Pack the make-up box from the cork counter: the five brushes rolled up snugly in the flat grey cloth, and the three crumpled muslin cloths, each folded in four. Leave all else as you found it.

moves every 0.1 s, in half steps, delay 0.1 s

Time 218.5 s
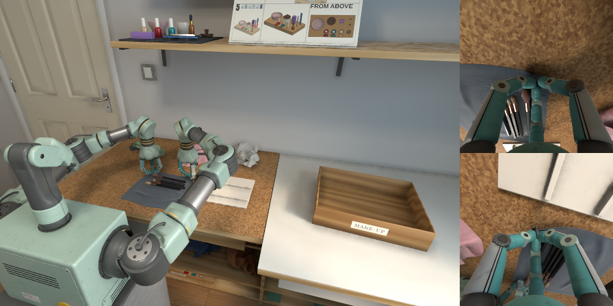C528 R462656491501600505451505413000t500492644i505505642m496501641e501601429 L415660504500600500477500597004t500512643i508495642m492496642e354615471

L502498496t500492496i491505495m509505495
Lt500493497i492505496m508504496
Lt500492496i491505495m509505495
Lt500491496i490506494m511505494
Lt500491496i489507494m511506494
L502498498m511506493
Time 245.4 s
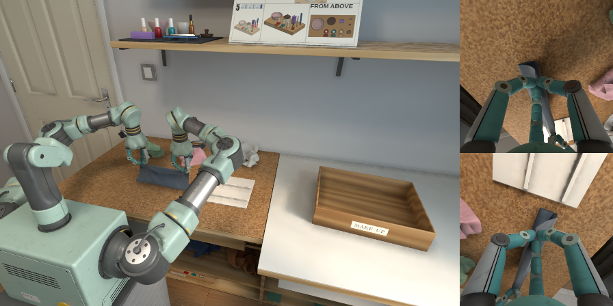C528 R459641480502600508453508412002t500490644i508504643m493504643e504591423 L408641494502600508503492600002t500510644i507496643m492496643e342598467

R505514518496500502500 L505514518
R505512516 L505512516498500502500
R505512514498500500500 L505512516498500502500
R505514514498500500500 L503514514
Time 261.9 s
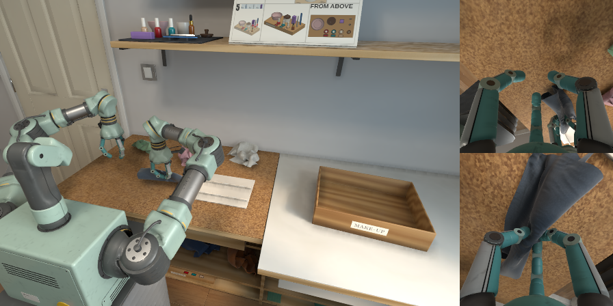C528 R436650482503600510473510404011t500480646i509506643m493506643e489595433 L380633499501600500516500599044t500530646i526485647m474485647e323592461

R506474498514500497500i494495497
R506472498512500497500m505495497
R506474498510500497500t500508497i495496498m504496498
R504482498508500499500t500507498i497497499m503497499
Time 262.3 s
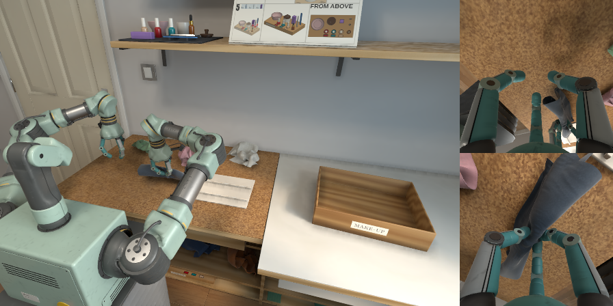C528 R437645483505598518474519405011t500480646i509507644m493506644e491591431 L380633499501600500516500599044t500530646i526485647m474485647e323592461

Rt500506498m502497499
Rt500505498i499497499m501497499
Rt500504499i500498500m499498500
Rt500503499i501499500
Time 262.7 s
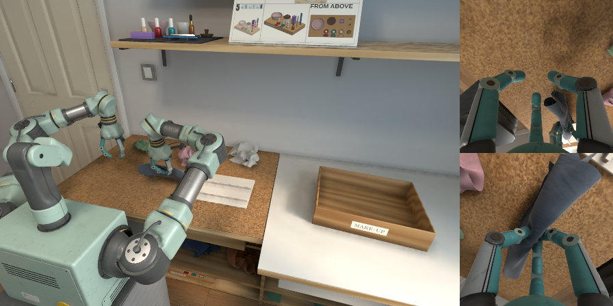C528 R437645483505598520474521406011t500480646i509507645m492507644e492591430 L380633499501600500516500599044t500530646i526485647m474485647e323592461

Rt500502499i501499501m498499501
Ri502499501
Rm498500501
R502498498t500501500i501500500
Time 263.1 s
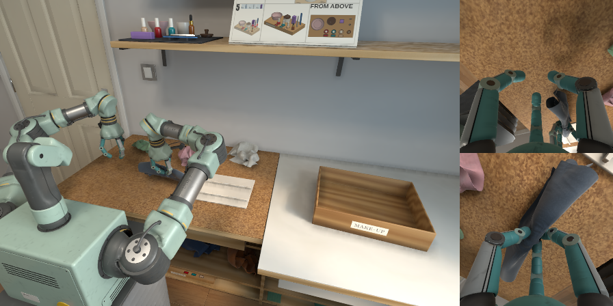C528 R437645483505598520474521406013t500481646i511507646m491507645e492591430 L380633499501600500516500599044t500530646i526485647m474485647e323592461

hold
Ri501500500m499500500
hold
hold
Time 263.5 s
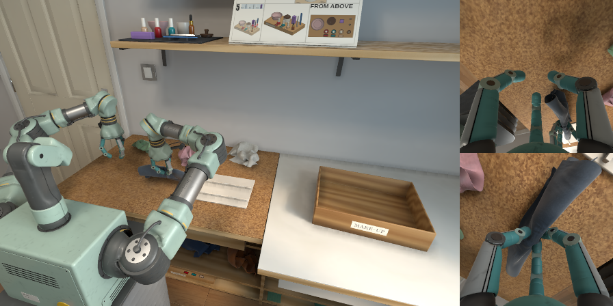C528 R437645483505598520474521406015t500481646i512507646m489507646e492591430 L380633499501600500516500599044t500530646i526485647m474485647e323592461

hold
hold
hold
hold
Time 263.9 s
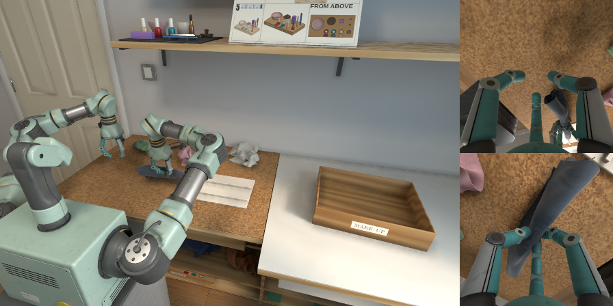C528 R437645483505598520474521406015t500481646i512507646m489507646e492591430 L380633499501600500516500599044t500530646i526485647m474485647e323592461

hold
hold
hold
hold
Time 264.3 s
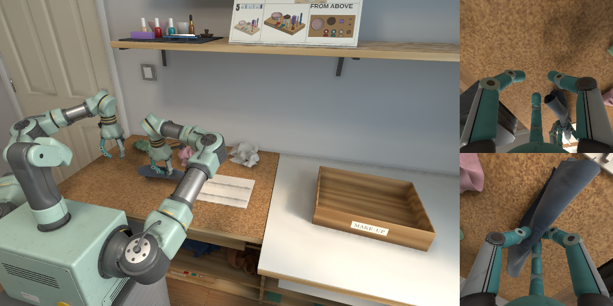C528 R437645483505598520474521406015t500481646i512507646m489507646e492591430 L380633499501600500516500599044t500530646i526485647m474485647e323592461

hold
hold
R502486496t500502499i498499499m501499499 L492494497500502500500
R504476496502500498500t500505498i494496497m505496497 L484490497502502500500
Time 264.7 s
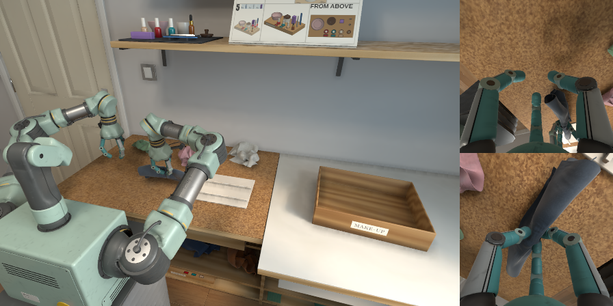C528 R437645483505598520474521406015t500481646i512507646m489507646e492591430 L380633499501600500517500599044t500530646i526485647m474485647e323592461

R504468496t500509496i490494494m510494494 L476486496504502500500
R506466494t500510495i488493493m512493493 L474486496504502500500
R508468495502500500500t500509496i491494495 L474486496504502500500
R512468495504500500500m509493495 L474486496
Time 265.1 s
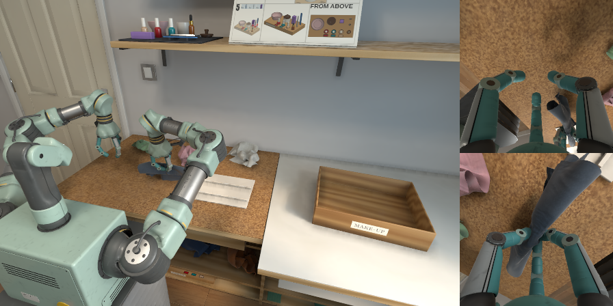C528 R438640483506598521474522406008t500484645i508506644m493506644e491588429 L376632499501600502518498598044t500530646i526485647m474485647e320591459

R512470495 L476486496504502498500
R513470493504500498500 L474486496
R515472493t500508497 L476486496504504498500
R517472491 L474486496
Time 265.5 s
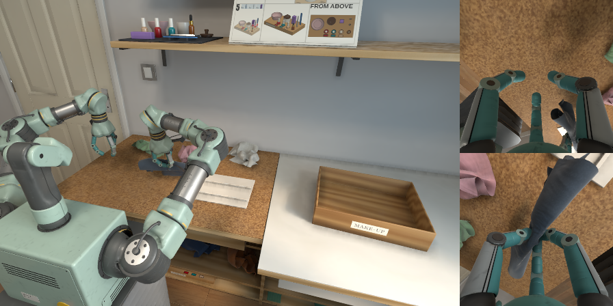C528 R440635482506597523474524407007t500484645i508505644m493505644e493584427 L371630499501600504519496598044t500530646i526485647m474485647e315590457

R521474490504502500500 L476486496504502500500
R525474488t500509496i490494494 L476486496504502500500
R529474486m509493494 L476486496504502500500
R531474484504500498500 L474488496
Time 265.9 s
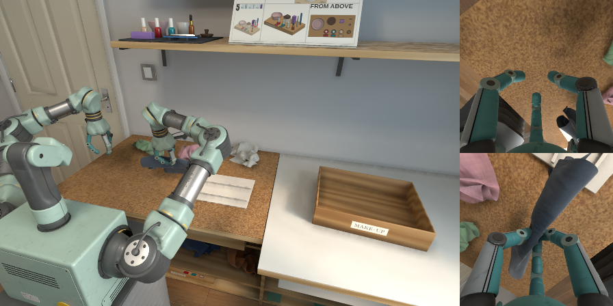C528 R444631481507597525473526407007t500484645i508505644m493505644e495583425 L367628499502600506520494598044t500530646i526485647m474485647e313590455

R535476483 L474488496504502500500
R538478481504500498500 L476488496504502498500
R542478479 L484490497
R544476479504500500500
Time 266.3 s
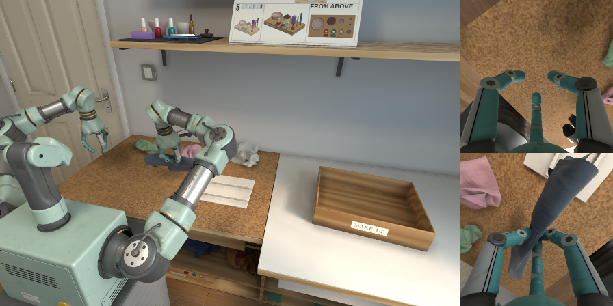C528 R449627479507596527473528408007t500484645i508505644m493505644e500581421 L363626499502600508521492597044t500530646i526485647m474485647e309589453

R548478477
R552480476504502500500e540504471
R554480474
R552480474502502498500
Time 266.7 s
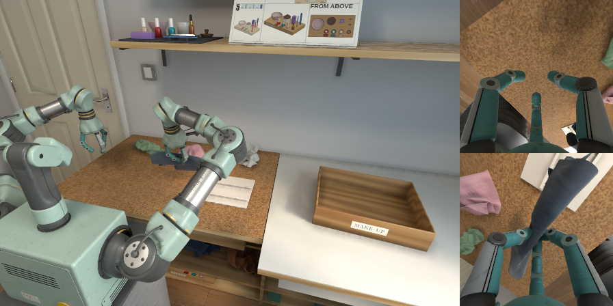C528 R459624475507595529473530409007t500484645i508505644m493505644e508580414 L362626499503600508522491597044t500530646i526485647m474485647e308590453

R536486481
hold
L500496498
R500496498
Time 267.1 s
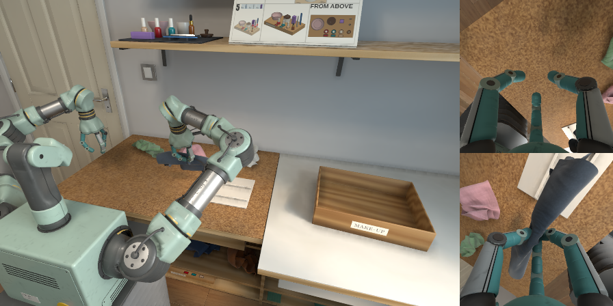C528 R463622472508595529473530409007t500484645i508505644m493505644e511580411 L362626499503600508522491597044t500530646i526485647m474485647e308590453

hold
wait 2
R500498498502500500500
hold
B500498500
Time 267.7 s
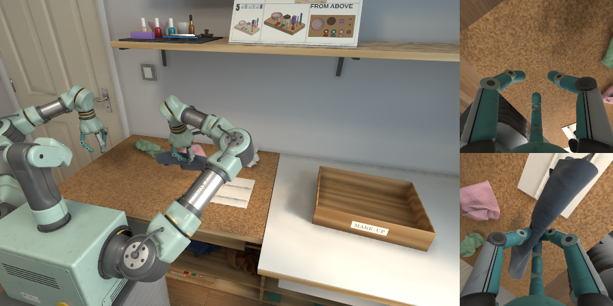C528 R463622472508595530473531409007t500484645i508505644m493505644e511579410 L362626499503600508522491597044t500530646i526485647m474485647e308589453

B501497500
B501495500
B501494500
B501493500
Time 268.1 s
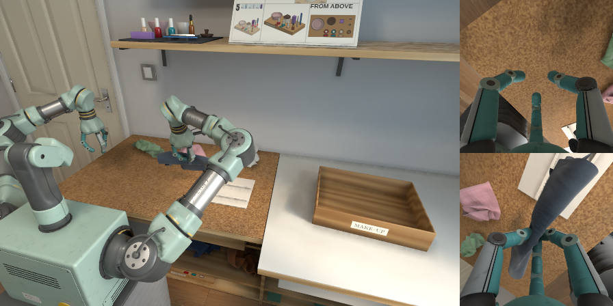C528 R465622472508595530473531409007t500484645i508505644m493505644e513580410 L363626499503600508522491597044t500530646i526485647m474485647e310590452

R502496496 B501493500
B501492500
B501491500
B502491500
